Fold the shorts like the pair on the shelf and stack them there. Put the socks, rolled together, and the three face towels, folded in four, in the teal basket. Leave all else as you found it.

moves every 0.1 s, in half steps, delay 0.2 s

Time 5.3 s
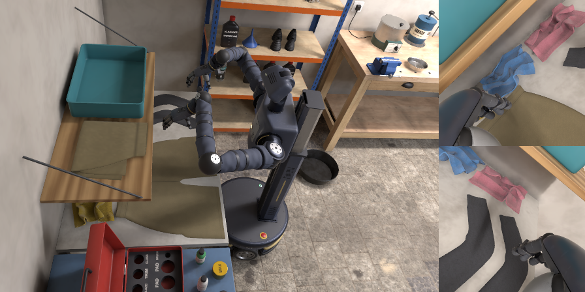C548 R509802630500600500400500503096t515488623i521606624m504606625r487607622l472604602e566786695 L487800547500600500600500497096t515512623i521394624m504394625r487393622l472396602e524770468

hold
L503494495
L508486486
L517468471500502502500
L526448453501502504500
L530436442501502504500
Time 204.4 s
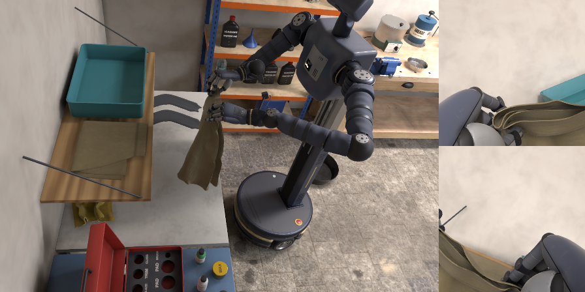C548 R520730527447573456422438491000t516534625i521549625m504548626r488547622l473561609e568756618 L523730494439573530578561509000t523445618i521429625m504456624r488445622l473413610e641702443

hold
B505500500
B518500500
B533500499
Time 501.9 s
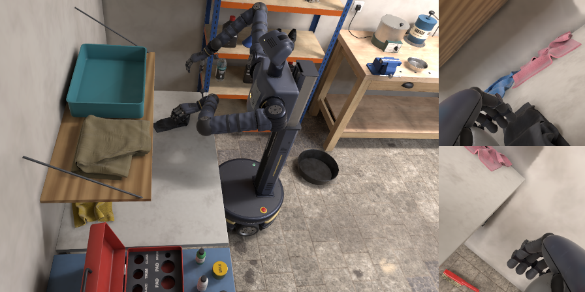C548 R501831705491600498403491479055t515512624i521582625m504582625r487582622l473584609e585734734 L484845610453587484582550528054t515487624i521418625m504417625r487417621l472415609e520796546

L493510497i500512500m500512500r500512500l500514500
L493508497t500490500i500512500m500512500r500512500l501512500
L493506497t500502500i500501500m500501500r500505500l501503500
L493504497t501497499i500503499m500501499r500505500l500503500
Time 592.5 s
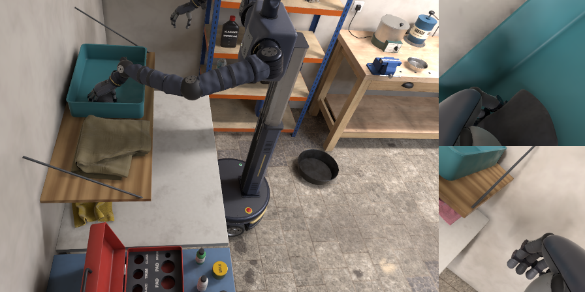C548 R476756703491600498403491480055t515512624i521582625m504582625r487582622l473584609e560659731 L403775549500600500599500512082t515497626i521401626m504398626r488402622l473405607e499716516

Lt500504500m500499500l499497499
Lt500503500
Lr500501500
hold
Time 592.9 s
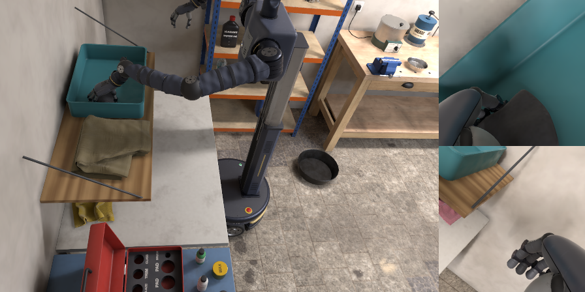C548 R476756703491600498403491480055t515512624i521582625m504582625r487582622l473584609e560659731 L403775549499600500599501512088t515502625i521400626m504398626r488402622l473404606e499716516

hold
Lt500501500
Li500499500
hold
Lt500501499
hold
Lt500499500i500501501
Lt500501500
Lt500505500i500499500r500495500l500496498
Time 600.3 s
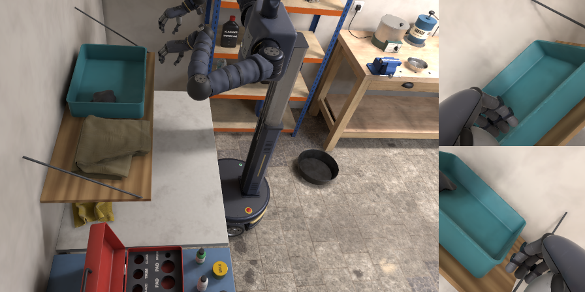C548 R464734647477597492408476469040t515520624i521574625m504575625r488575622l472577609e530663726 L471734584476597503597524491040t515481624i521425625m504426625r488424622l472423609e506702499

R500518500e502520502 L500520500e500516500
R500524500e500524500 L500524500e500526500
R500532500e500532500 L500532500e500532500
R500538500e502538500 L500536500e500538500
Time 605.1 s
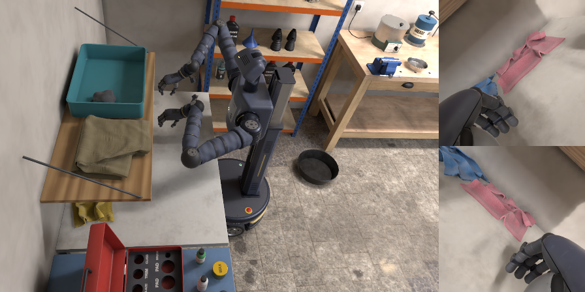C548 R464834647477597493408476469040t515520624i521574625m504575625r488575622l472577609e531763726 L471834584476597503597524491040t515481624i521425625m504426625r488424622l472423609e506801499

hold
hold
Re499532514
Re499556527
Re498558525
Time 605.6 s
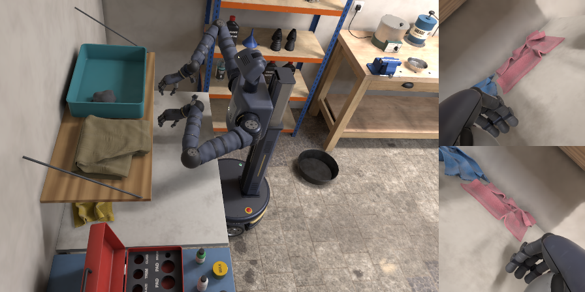C548 R464834647477597493408476469040t515520624i521574625m504575625r488575622l472577609e530766727 L471834584476597503597524491040t515481624i521425625m504426625r488424622l472423609e506801499

Re497552519
R500500498e497550515
Re498546513
Re497540509
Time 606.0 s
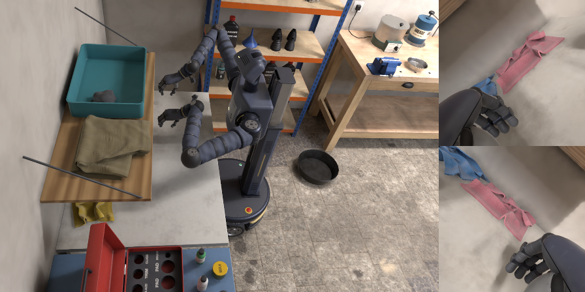C548 R464834647477597492408476469040t515520624i521574625m504575625r488575622l472577609e530777731 L471834584476597503597524491040t515481624i521425625m504426625r488424622l472423609e506801499

Re500538510
Re499536508
Re499532506
R500500500
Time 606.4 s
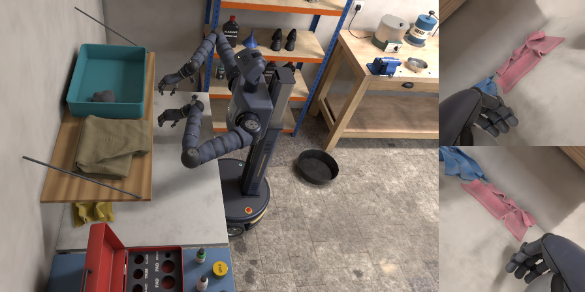C548 R464834647477597492408476469040t515520624i521574625m504575625r488575622l472577609e529786733 L471834584476597503597524491040t515481624i521425625m504426625r488424622l472423609e506801499

hold
hold
hold
R500500500
R500500502
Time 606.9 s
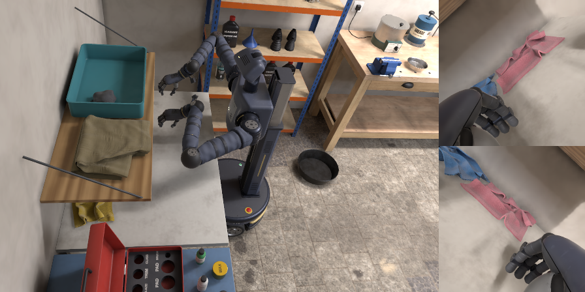C548 R464834647477597492408476469040t515520624i521574625m504575625r488575622l472577609e529788733 L471834584476597503597524491040t515481624i521425625m504426625r488424622l472423609e506801499

R499500506500502502500
R498498511
R497498517502504502500
R496498521502506502500e513494504
R494498525504506501500e515490505
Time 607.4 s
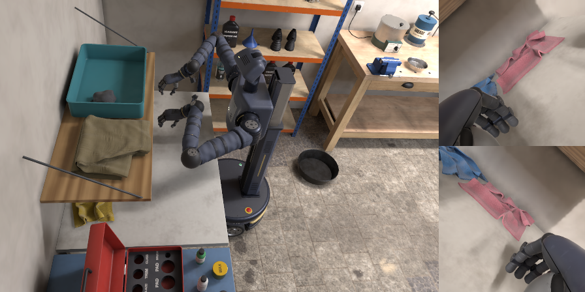C548 R463834648476597493408475470040t515520624i521574625m504575625r488575622l472577609e531788734 L471834584476597503597524491040t515481624i521425625m504426625r488424622l472423609e506801499

R493496530504508501500e518494507
R494496534502510500500e519500507
R494496536502510502500e524502510
R497496539502510502500e525498506
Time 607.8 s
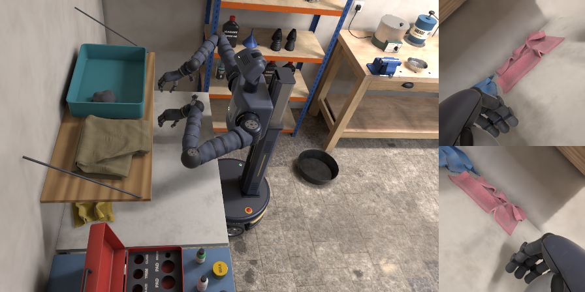C548 R462834654475597497407475474040t515520624i521574625m504575625r488575622l472577609e535787735 L471834584476597503597524491040t515481624i521425625m504426625r488424622l472423609e506801499

R497496539502510502500e525500506
R497496539502510502500e526508508
R497500539502510500500e526514510
R499502539500512500500e526514508
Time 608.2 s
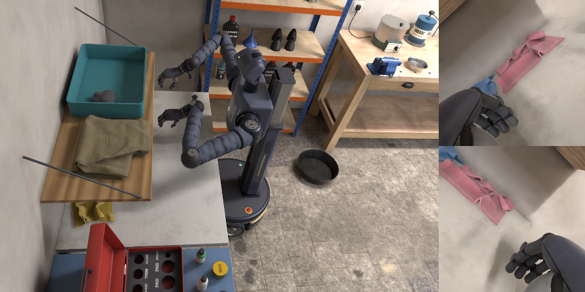C548 R461833663474597500405475481040t515520624i521574625m504575625r488575622l472577609e541788737 L471834584476597503597524491040t515481624i521425625m504426625r488424622l472423609e506801499

R498502535498512500500e524520508
R499502531498510500500e521522504
R499504527496508499500e519526503
R498506521496506499500e517528503
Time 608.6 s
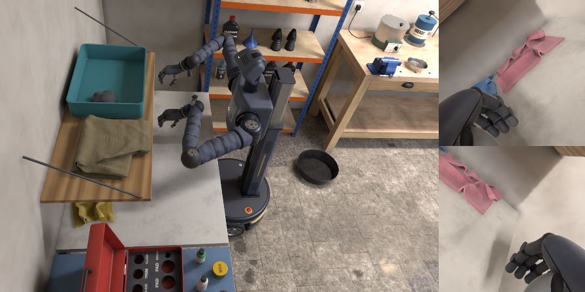C548 R461833671474597501404474489040t515520624i521574625m504575625r488575622l472577609e546792739 L471834584476597503597524491040t515481624i521425625m504426625r488424622l472423609e506801499

R499508514496506499500
R499510508494504499500e509526503
R498510500494502499500e504514501
R497510492494500499500e496490499
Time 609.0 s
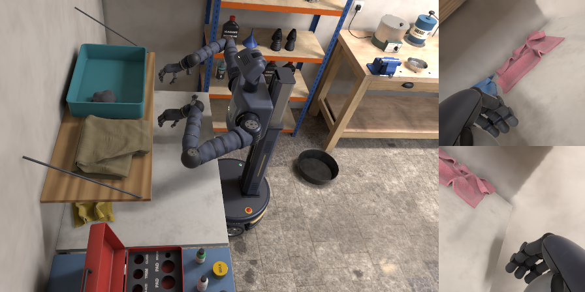C548 R460834675475597499403475495040t515520624i521574625m504575625r488575622l472577609e548798739 L471834584476597503597524491040t515481624i521425625m504426625r488424622l472423609e506801499

R494508487494498499500
R494508479494496499500e486410492
R493508475495494497500
R493504473496494499500
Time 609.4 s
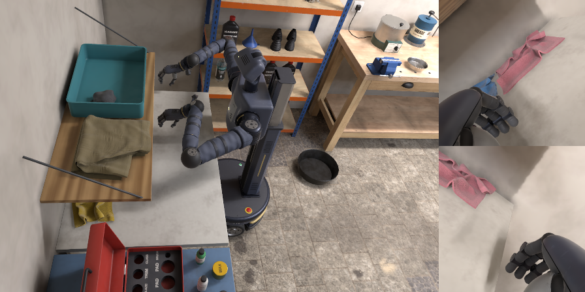C548 R459837673476597494403475495040t515520624i521574625m504575625r488575622l472577609e546791739 L471834584476597503597524491040t515481624i521425625m504426625r488424622l472423609e506800499

R494506465496492499500e471448483
R491502463498490500500 L500500500
R491500463500488500500
R493498461500488500500
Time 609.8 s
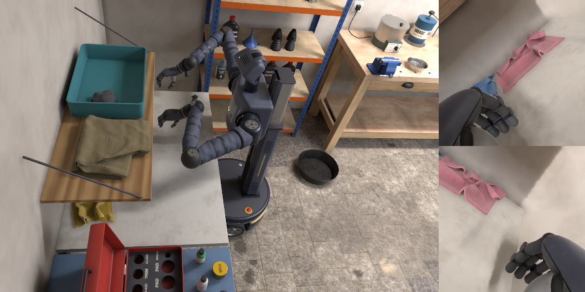C548 R458838665477597490403476490040t515520624i521574625m504575625r488575622l472577609e540776734 L471834584476597503597524491040t515481624i521425625m504426625r488424622l472423609e506801499

R493498463500490500500
R494496465502490502500
R496496466502488502500
R496496468502490502500
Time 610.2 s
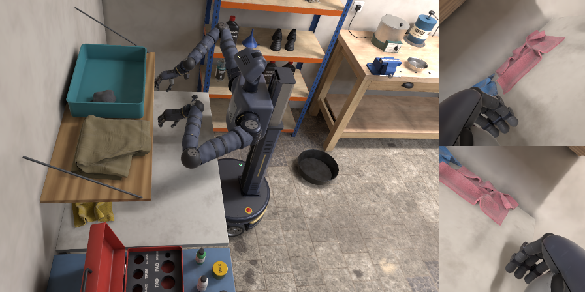C548 R456838658478597489404476483040t515520624i521574625m504575625r488575622l472577609e533769730 L471834583476597503597524491040t515481624i521425625m504426625r488424622l472423609e506801499

R497494472504492501500
R497494474504492501500
R498496478504492501500
R499498482504492501500
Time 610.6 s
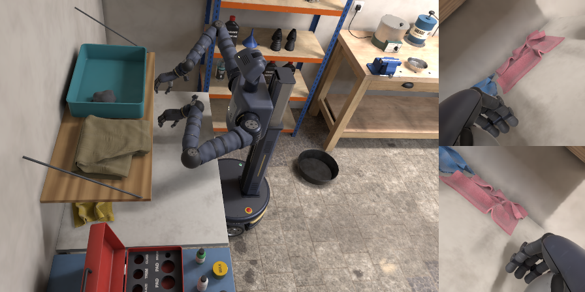C548 R455837651478597490406476475040t515520624i521574625m504575625r488575622l472577609e528765725 L471834583476597503597524491040t515481624i521425625m504426625r488424622l472423609e506801499

R498496486502494502500
R498496490502496502500
R499498494
hold
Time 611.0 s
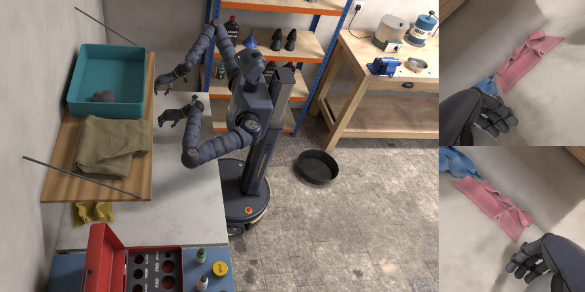C548 R455836648477597492408476470040t515520624i521574625m504575625r488575622l472577609e526762723 L471834583476597503597524491040t515481624i521425625m504426625r488424622l472423609e506801499

R500500498
hold
hold
hold
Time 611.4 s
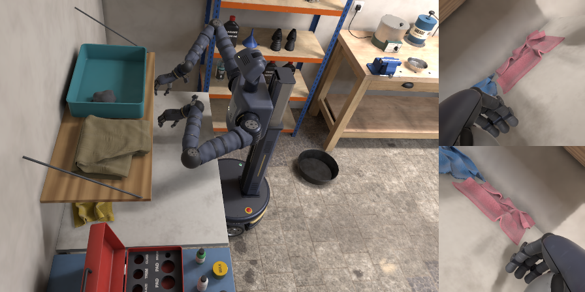C548 R455836647477597492408476469040t515520624i521574625m504575625r488575622l472577609e525762722 L471834584476597503597524491040t515481624i521425625m504426625r488424622l472423609e506801499

R505500507
R509500515
R515500528
R521498537
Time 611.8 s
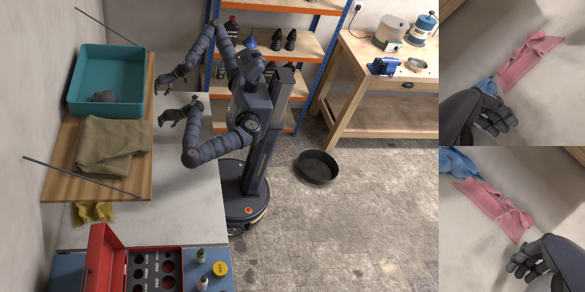C548 R456836648477597492408476469040t515520624i521574625m504575625r488575622l472577609e527763724 L471834583476597503597524491040t515481624i521425625m504426625r488424622l472423609e506801499

R526498542
R526498544
R526500544
R524500540
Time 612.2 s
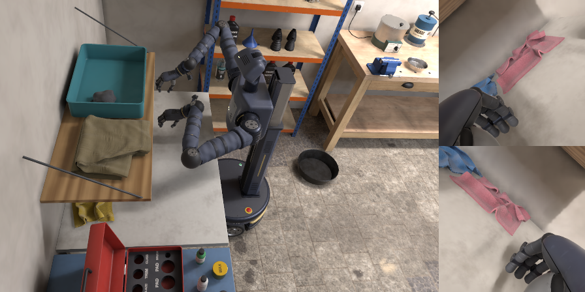C548 R461836657477597492408476469040t515520624i521574625m504575625r488575622l472577609e538769732 L471834584476597503597524491040t515481624i521425625m504426625r488424622l472423609e506801499

R517500529
R511500518
R505500507502500500500
hold
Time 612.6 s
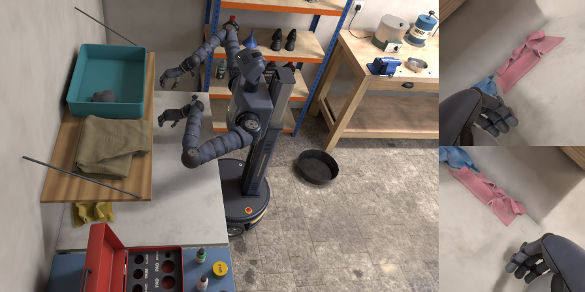C548 R464836664477597492408476469040t515520624i521574625m504575625r488575622l472577609e548776736 L471834584476597503597524491040t515481624i521425625m504426625r488424622l472423609e506801499

hold
hold
Re501514504
Re502546512
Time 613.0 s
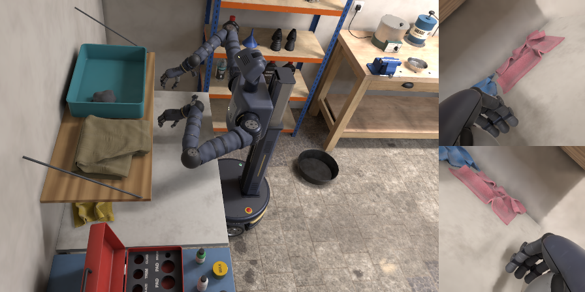C548 R465836664477597492408476469040t515520624i521574625m504575625r488575622l472577609e548776736 L471834583476597503597524491040t515481624i521425625m504426625r488424622l472423609e506801499

Re503570516
Re500580512
Re500580510
hold
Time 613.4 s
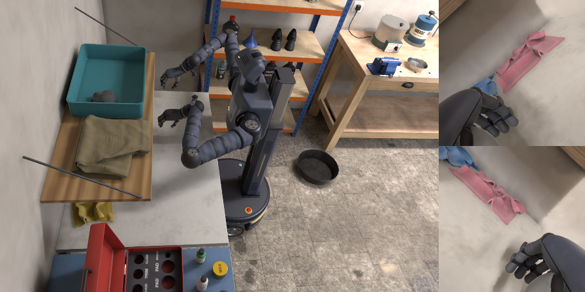C548 R464836664477597492408476469040t515520624i521574625m504575625r488575622l472577609e548789739 L471834584476597503597524491040t515481624i521425625m504426625r488424622l472423609e506801499

Re498532502
hold
hold
hold
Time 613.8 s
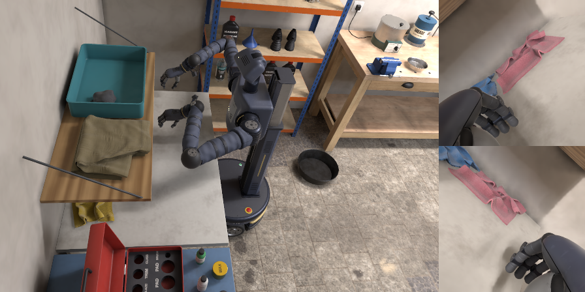C548 R465836664477597492408476469040t515520624i521574625m504575625r488575622l472577609e548797739 L471835583476597503597524491040t515481624i521425625m504426625r488424622l472423609e506802499

hold
hold
hold
hold
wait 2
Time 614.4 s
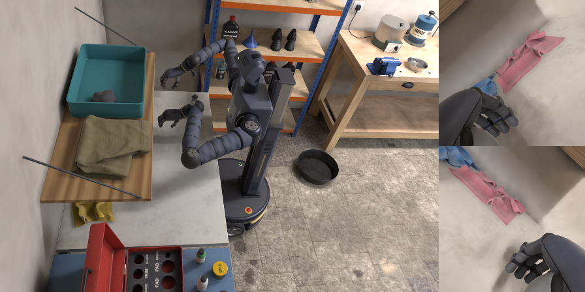C548 R465836664477597492408476469040t515520624i521574625m504575625r488575622l472577609e548797739 L471834584476597503597524491040t515481624i521425625m504426625r488424622l472423609e506801499

hold
R498502500499500504500 L498500500
R496506499496500511500 L496502501498500502500
R491510497493498518500 L490504502
R488514500492500524500 L486506501500500502500
R486516499492500526500 L484506499500500502500
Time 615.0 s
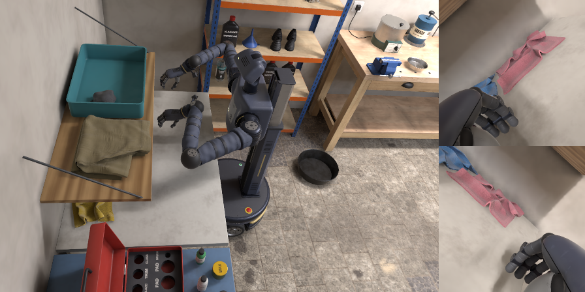C548 R463837664468594489411466469040t515520624i521574625m504575625r488575622l472577609e550812738 L470835584475597502596525491040t515481624i521425625m504426625r488424622l472423609e506802499

R483514495492500526500 L482506499501500504500
R479512494492500522500 L480506500
R476512492493500518500 L478506500498500502500
R476510490496500513500 L478506500
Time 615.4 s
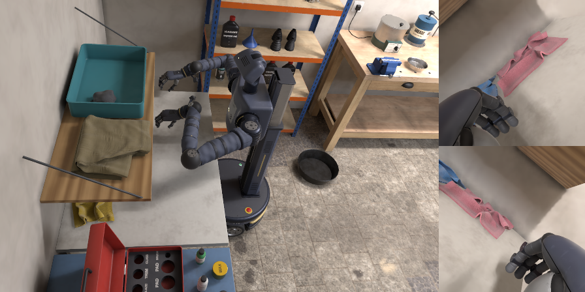C548 R459839663454587484417451472040t515520624i521574625m504575625r488575622l472577609e555829734 L466836584473596503596527491040t515481624i521425625m504426625r488424622l472423609e506803499

R476508488 L476506500500500502500
R474506489 L476506500
R471504487 L474506501
R471504485 L472508501500500502500
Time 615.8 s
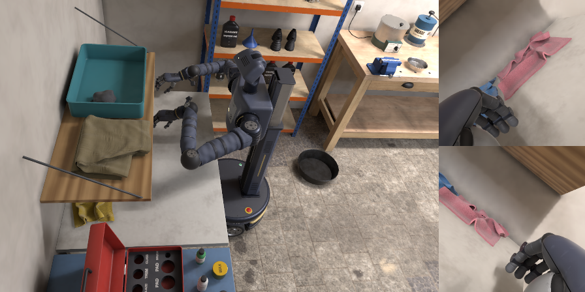C548 R453841660449584483420446473040t515520624i521574625m504575625r488575622l472577609e551835731 L461837584472596502596528491040t515481624i521425625m504426625r488424622l472423609e506804499

R471504483 L469508499
R469504483 L469506499e498500502
R466504482502500498500 L467506498e498498502
R466504478501500496500 L465506498e497502507
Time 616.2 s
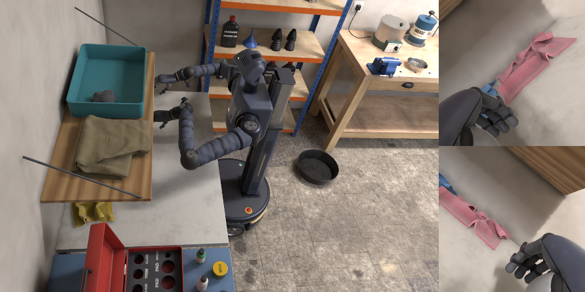C548 R446842657449584483420446473040t515520624i521574625m504575625r488575622l472577609e544839728 L454839584472596502595528491040t515481624i521425625m504426625r488424622l472423609e505805500

R463502476501500494500 L463508499500500502500e497502505
R463502476503500491500 L461508499
R461500475503500491500 L461508499
R458500471504500489500 L461508497
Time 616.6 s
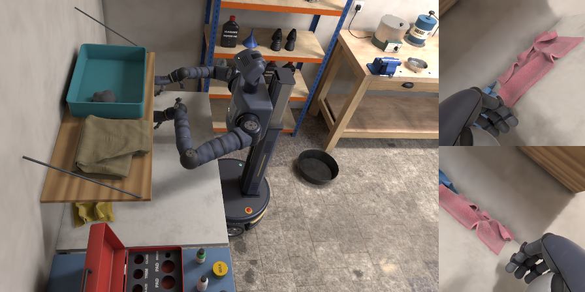C548 R439843652453587484418451472040t515520624i521574625m504575625r488575622l472577609e533843722 L446841583471596502595529491040t515481624i521425625m504426625r488424622l472423609e505805501

R458500471504500487500 L459508497
R458500469505500485500 L457508498
R458500469505500483500 L457508498
R467498475506500487500 L467504498
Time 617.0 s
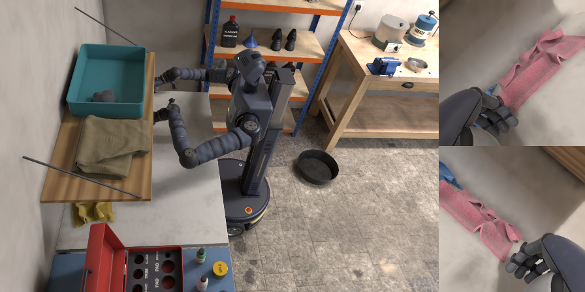C548 R430844646462592487413460470040t515520624i521574625m504575625r488575622l472577609e519844713 L437842583471596502595529491040t515481624i521425625m504426625r488424622l472423609e504806503

R481498485504500491500 L479502498
R493498493501500496500 L492500501
R498498498
hold
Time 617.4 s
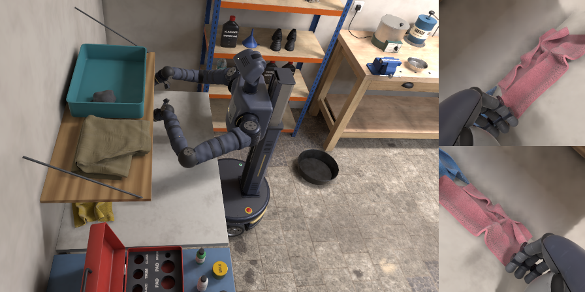C548 R425843642469595490411467469040t515520624i521574625m504575625r488575622l472577609e511842707 L432843582471596502595529491040t515481624i521425625m504426625r488424622l472423609e503807505

hold
Rt500504500i500496500m500496500r500496500l500496500 Lt500496500i500504500m500504500r500505500l500504500
R500500500t500503500i500498500m500499500 L500500498i500502500m500501500
R498500500t501511498i500495499m500498499 L498500498t501492499i500504500m500502500
R494500499t500501500i500499500m500500501 L494500499t500499500i500501500m500501500e498494502
